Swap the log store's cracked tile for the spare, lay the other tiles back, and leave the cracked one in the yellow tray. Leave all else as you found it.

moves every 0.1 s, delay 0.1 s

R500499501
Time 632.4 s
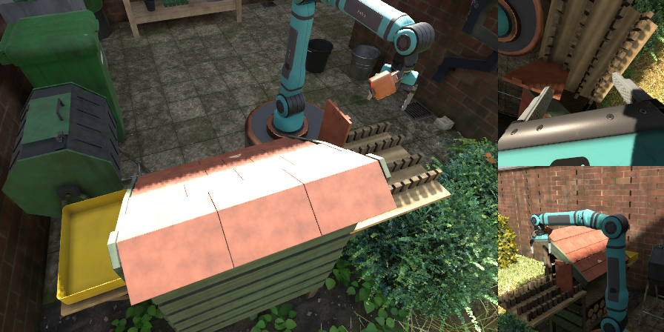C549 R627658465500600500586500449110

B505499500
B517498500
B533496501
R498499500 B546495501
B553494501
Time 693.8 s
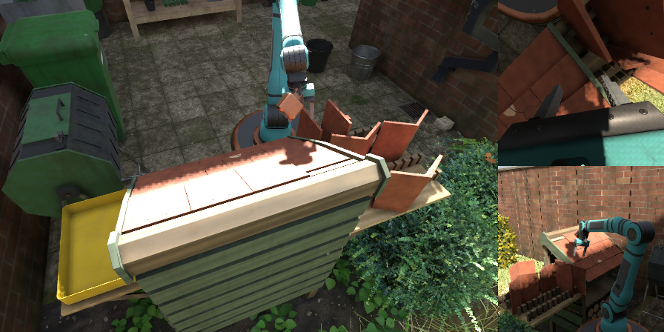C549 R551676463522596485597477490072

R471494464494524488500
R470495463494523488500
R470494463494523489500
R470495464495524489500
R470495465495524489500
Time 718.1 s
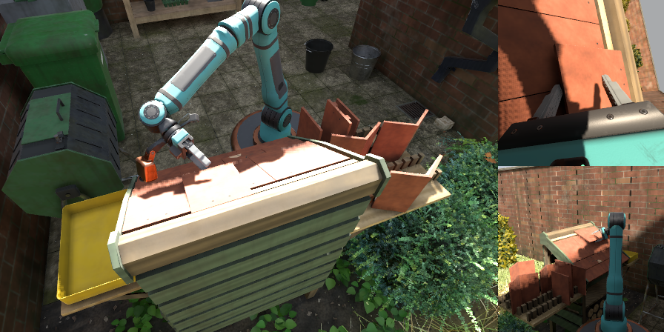C549 R471666393572537441515409461074

R502490500480511496490
R502490499482513496491
R502491498483514496490
R503491497484514496500
R504491495485515495478
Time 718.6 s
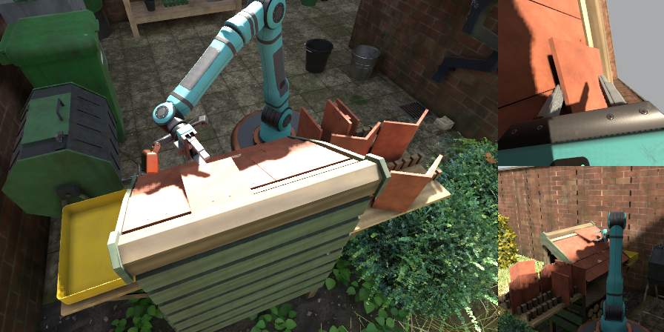C549 R471662393561512421505401488062

R504490492486515495500
R505489491486515494487
R505490490487513494500
R504492491489511495493
R504497492493506497500
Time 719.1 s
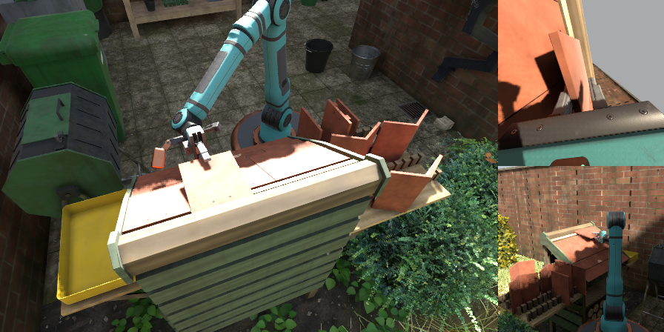C549 R473659390540488409496401511028

R503502495
R502503497
hold
hold
R501498500500500500478
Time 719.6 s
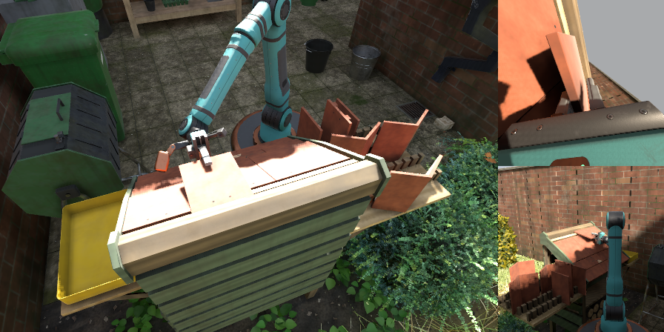C549 R474659387535482408494402517022

hold
R501497501
R501496501499500500500
hold
R500497502
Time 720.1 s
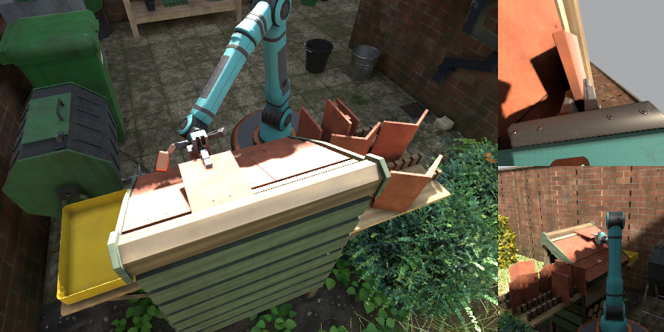C549 R474659387535483408494401516011

R499496504
R498490508
R497483512
R496477516
R495475516
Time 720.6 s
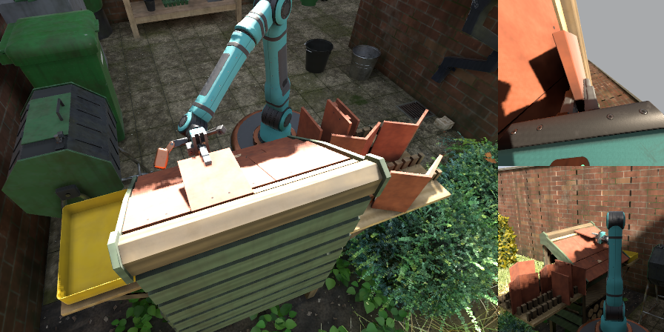C549 R473657389535484408494401515011

R496481511497500499500
hold
hold
hold
hold
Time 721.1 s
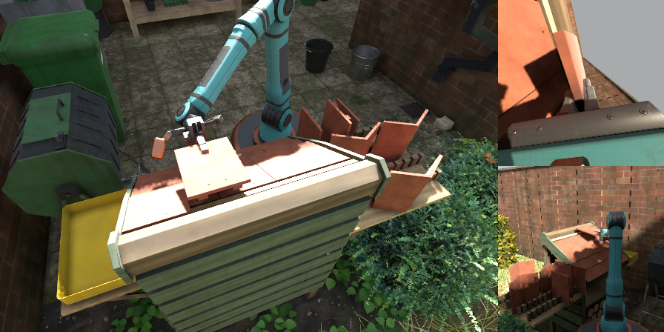C549 R471651394535483408494402516011

R501486509495499496500
R503475519492496492500
R516463533489488489500
R533459542488480490500
R554462544492475497500
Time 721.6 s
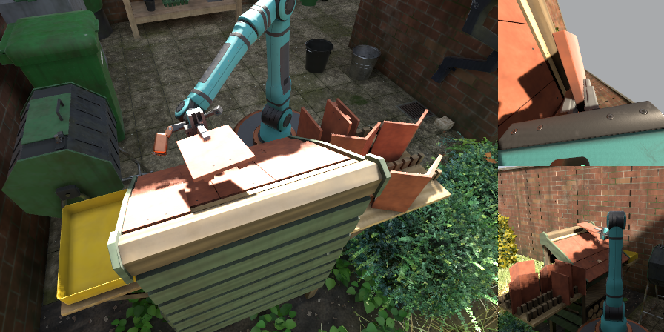C549 R475642402542471414482405524011

R567471541499473506500
R572482537505474514500
R570490534508476518500
R564497534510479520500
R558502535511481522500
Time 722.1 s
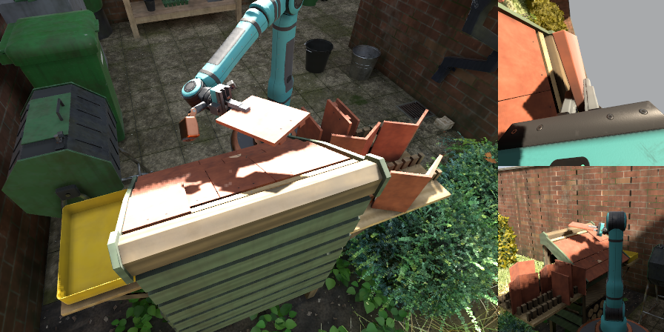C549 R505633421578487439491401510011

R551505536512483523500
R545507537512485524500
R539508538512486525500
R533509539511488526500
R525508539511489526500
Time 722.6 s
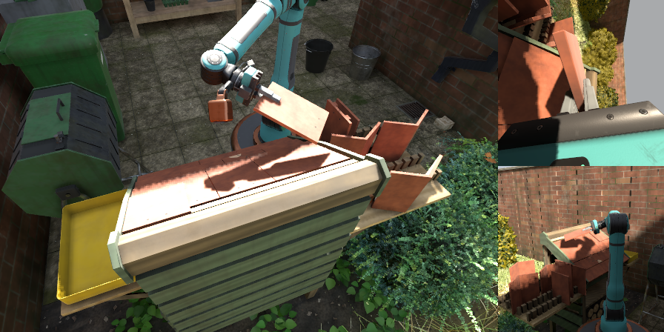C549 R527638438587535465534406491011

R519506540511491527500
R514503539510492528500
R510499538508493529500
R506495538507494530500
R503491537506496530500
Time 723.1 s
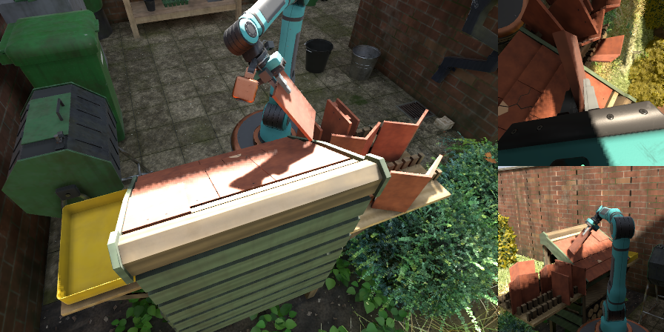C549 R535641457561578487576437484011

R502486535504497531500
R502481533502497530500
R505477529499496528500
R509475526497496526500
R514475522496496522500
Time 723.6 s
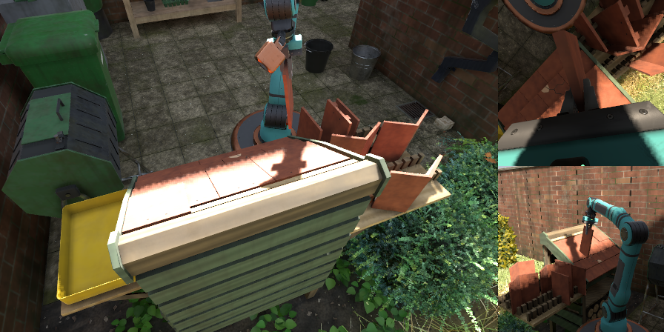C549 R536635472514599493598485487011

R520477519495496517500
R524480516495496514500
R527482515494495512500
R529485514495495511500
R534489514495494508500
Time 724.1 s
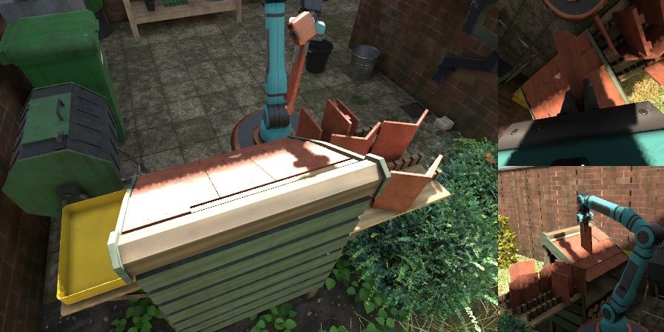C549 R546626481486598485599513494011

R538492514495493506500
R540493515495493504500
R542496516496493503500
R544500517497492503500
R546503518498492502500
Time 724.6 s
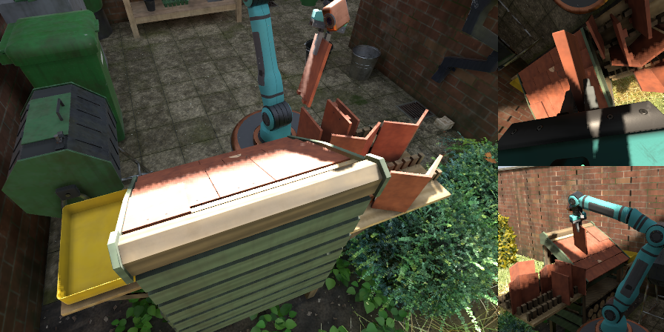C549 R564624488480595475598522504011

R547505521499492501500
R549509524500491500500
R550512526500491501500
R552515529501491501500
R554519532502491501500
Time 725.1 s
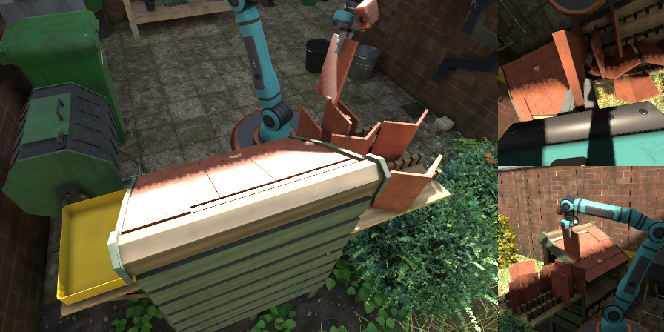C549 R586628498482594471596524517011

R556525535503491501500
R558531538504491502500
R559537538505492504500
R558544533506494505500
R556550523506496506500
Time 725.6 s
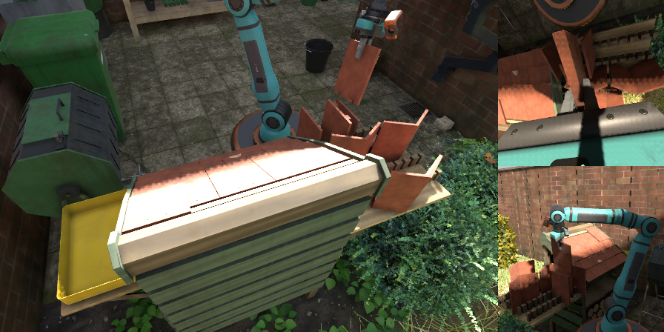C549 R613643515482595474591526532011

R552556510506498506500
R547560497505501506500
R540563484505503506500
R530561477504504506500
R519550477503503504500
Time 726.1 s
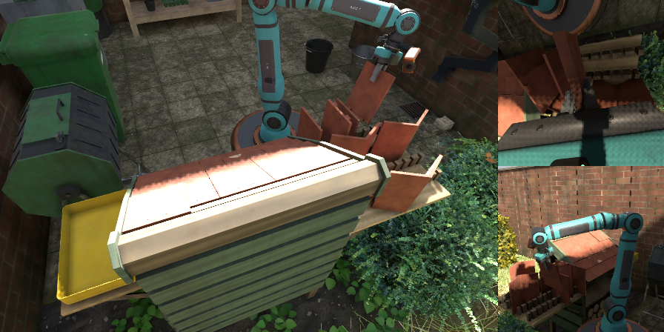C549 R636671516474595483589530535011

R510537483502503503500
R504524490
R501515494
hold
hold
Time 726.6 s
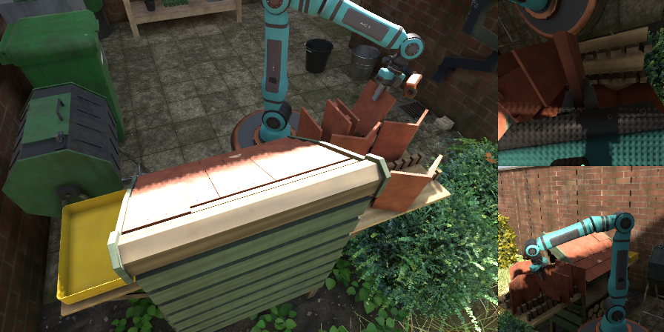C549 R640687510471595487589532533011

R500497501
R500497501500500501500
R500498501501500501500
R499501502502500502500
R498505503502501502500
R498509503
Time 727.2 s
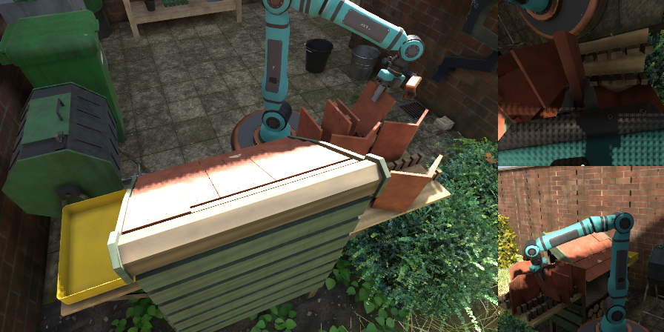C549 R640688510470595489588532534011

R499511502500500501500
R504507503
R510502505501500499500
R504499502502500493500
R492497497504500487500
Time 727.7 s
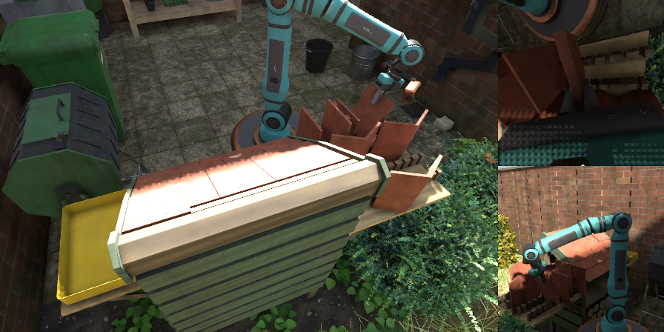C549 R641692511468594490588534533011

R481498493506500479500
R476500492507500476500
R478503493506500479500
R483507494504500483500
R490513496
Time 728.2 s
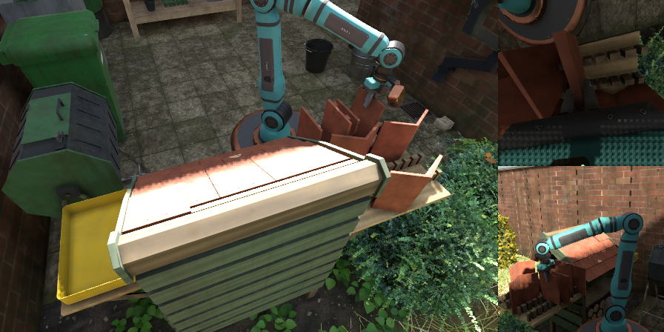C549 R631693507492600498593508535011

R495522499501500494500
R498522500
R499518501
R499509501
hold
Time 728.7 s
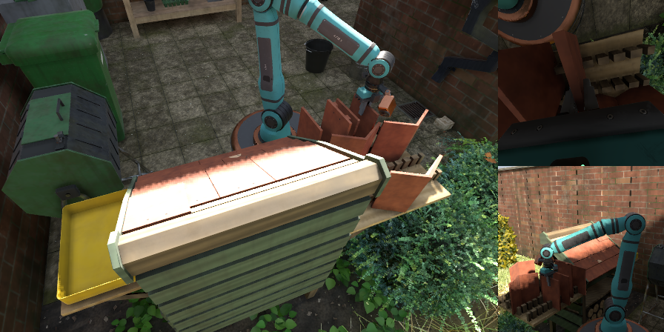C549 R629703506499600499594502535011

R500499501
hold
hold
R500501501501500499515
hold
R500500501
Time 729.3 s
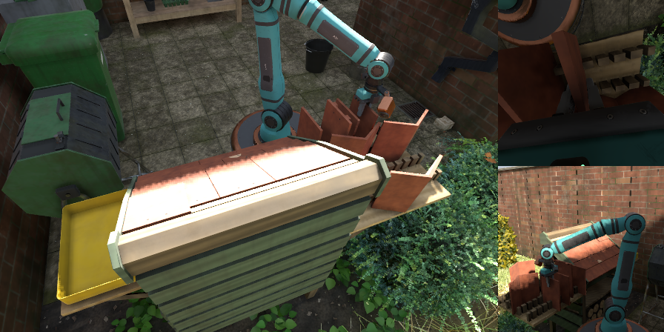C549 R629704506499600500593501536026

hold
R500497501
R500494501
R500486501
R500474502
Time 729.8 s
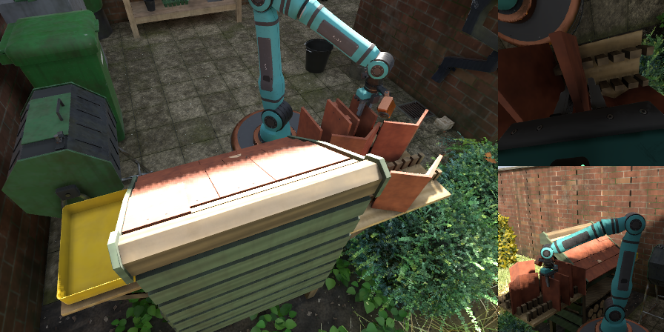C549 R629703506500600500593500536026

R500462502499500500504
R500455501
R495451497499503498540
R483450489498510496540
R470452481496517493521
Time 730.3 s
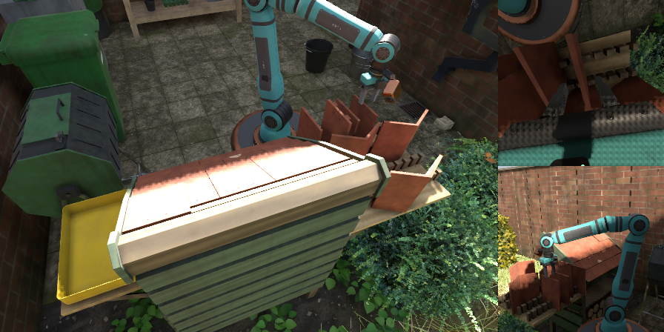C549 R628683505501600499594499533061

R460461475495522491500
R456470472494523489500
R453478471494524489500
R452483470493524489500
R452488469493524489500
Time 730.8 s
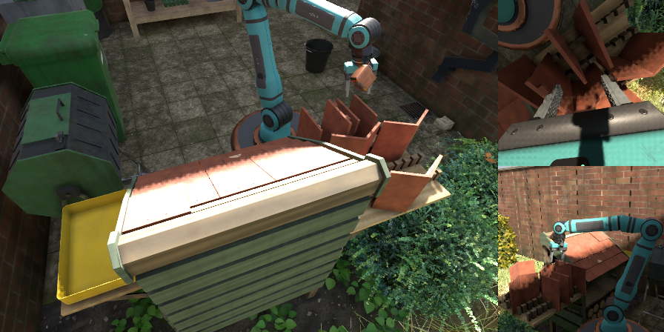C549 R608667492516598489599484498072

R452493468493523489500
R453499468494523489500
R454503469494522489500
R454507469493522489500
R453511469493522490500
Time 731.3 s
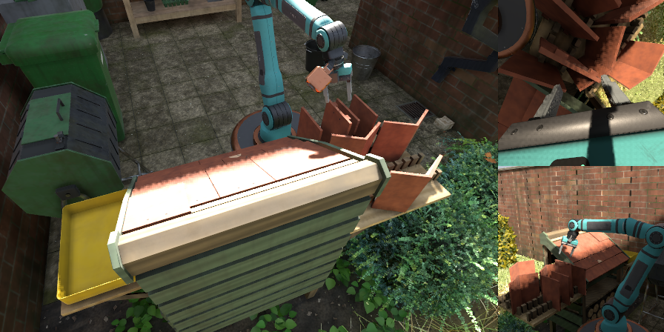C549 R586666477528592472586463465072

R452515469493522490500
R452517469493522489500
R450519470493523488500
R449520469493523488500
R448521469493524489500
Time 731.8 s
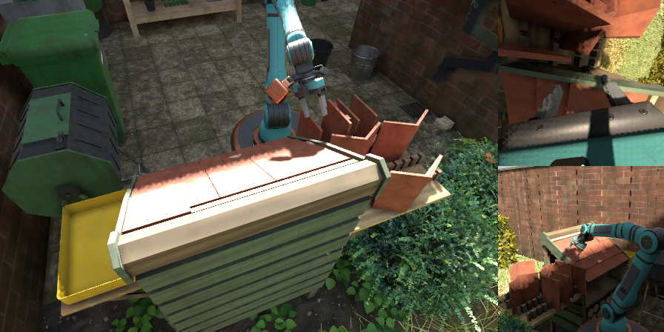C549 R563673462531582452560444443072

R447521469493524489500
R447520469494524488500
R447520469495524487500
R454519473496520489500
R463518478496516492500
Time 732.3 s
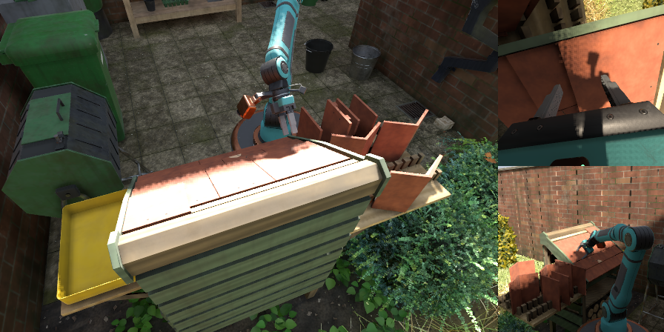C549 R539682447526570434521429433072

R477515484497511495500
R487513489499507498500
R495508495
R499503498500501500500
hold
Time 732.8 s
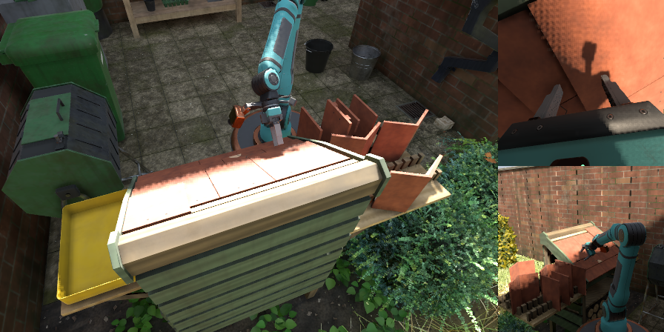C549 R530688441521567429508426433072

hold
R502502495
R504504489
R506501484
R506495484
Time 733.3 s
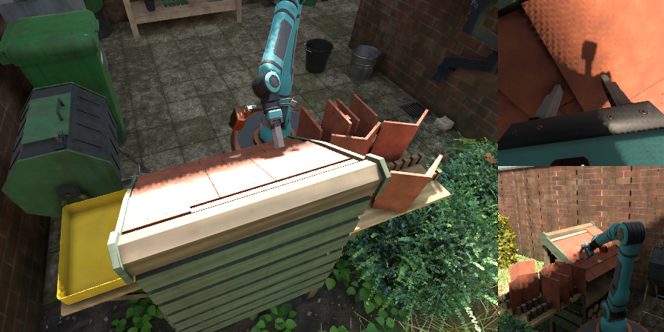C549 R531689438521567429508426433072

R506494487
R504496490
R504496490
R505495489
R505494489
